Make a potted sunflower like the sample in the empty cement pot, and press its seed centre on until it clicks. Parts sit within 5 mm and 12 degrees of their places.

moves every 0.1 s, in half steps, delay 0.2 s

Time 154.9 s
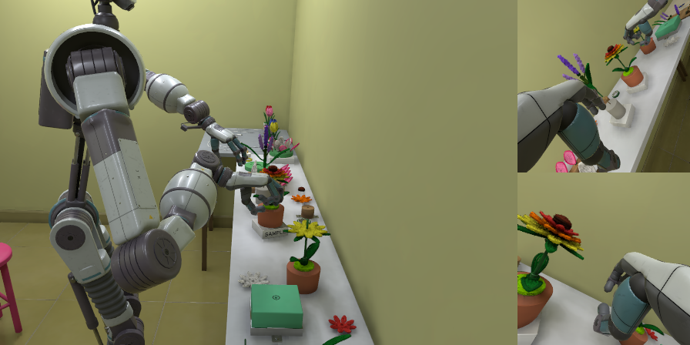C518 R512638570551586498586449494013t524534633i526582635m509554593e444623458 L479631674529596498420526554094t521500653i533385655m509385654e347543741

R471510515 L602536513504498511500
R488506505500500500500 L600540512504500511500
L597542512502500510500
L600542512502498510500
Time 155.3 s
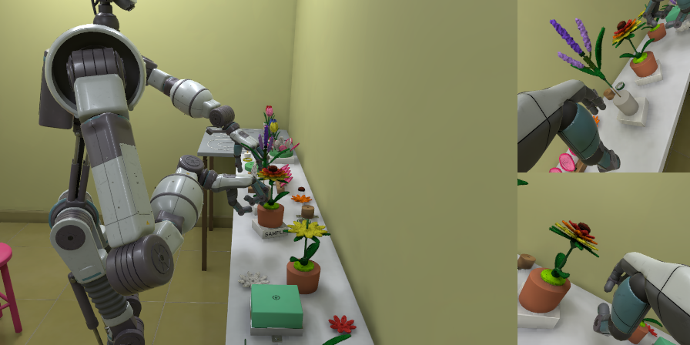C518 R503640575554584498584446496013t524534633i526582635m509554593e439629463 L500639677520598499417517554094t521500653i533385655m509385654e371549742

L599544511502498510500
R500500500 L599542511501498508500e604520471
L597542512501500508500
L600542512501500508500
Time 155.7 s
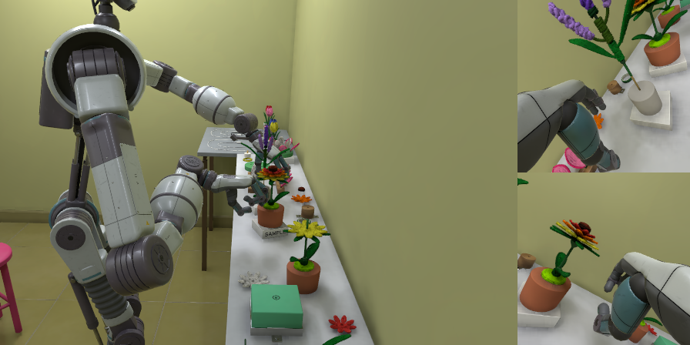C518 R503641575554584498584446496013t524534633i526582635m509554593e439629463 L521648679512599500416510554094t521500653i533385655m509385654e393555737

L594546510501498511500
L589542510501498508500
L574534508500500506500
L556528506502500504500e557520462
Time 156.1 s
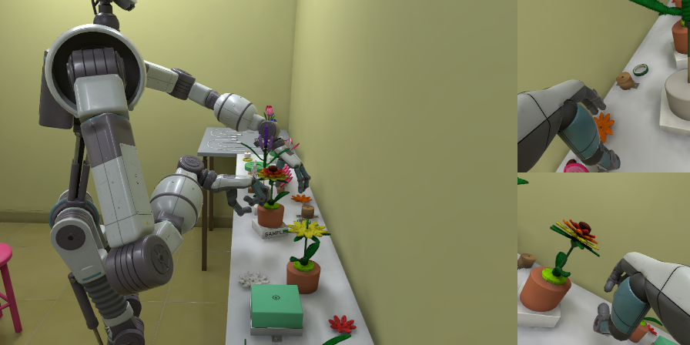C518 R503641575554584497584446496013t524534633i526582635m509554593e439629463 L539656681505600499416504554094t521500653i533385655m509385654e415562729

L534518506e538508474
L515506505
hold
L499502502500498500500
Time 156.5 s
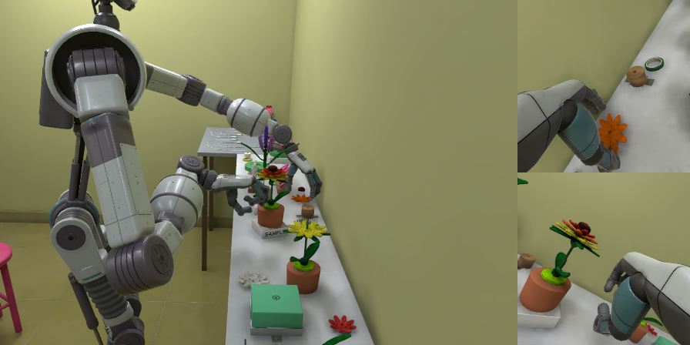C518 R503640575554584498584446496013t524534633i526582635m509554593e439629463 L552662682501600499416501554094t521500653i533385655m509385654e428566720

hold
hold
hold
L500500500500510500500t500498500i500502500m500502500
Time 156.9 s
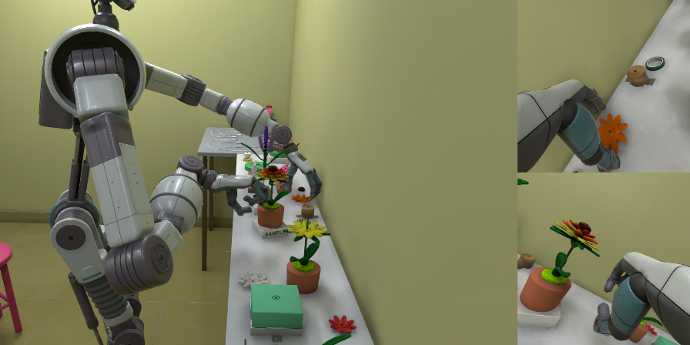C518 R503641575554584498584446496013t524534633i526582635m509554593e438629463 L552662682501600499415501553094t521500653i533385655m509385654e428567720

L501500498500520500500t500495500i500505500m500505500
L503500497500528500500t500495500i500505500m500505500
L503502497500532500500t500495500i500505500m500505500
L503500497500530500500t500498500i500501500m500501500
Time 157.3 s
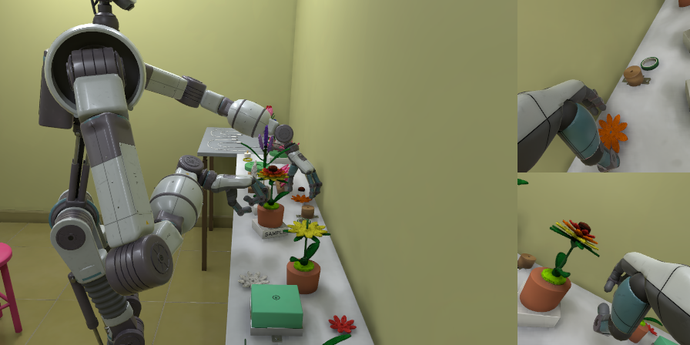C518 R503641575554584498584446496013t524534633i526582635m509554593e439629463 L552662682501600499419501559090t521498653i533387655m509387654e428568719

L503500500500526500500t500498500i500501500m500501500
L503500500499520502500t500499500
L501502498499514502500t500499500i500501500m500501500
Lt500499500i500502500
